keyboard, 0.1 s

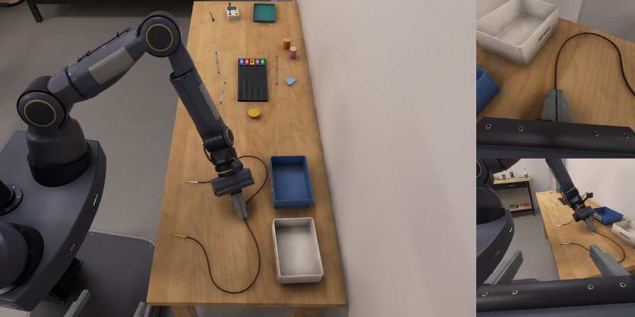R -250 741 196, 20 30 93, 98 -2 -21, 110. L 12 910 486, 30 64 -70, -92 0 -40, 0. Base. Camera 926, 0 80 60, 100 0 0

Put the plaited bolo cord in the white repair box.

L> r4 x1
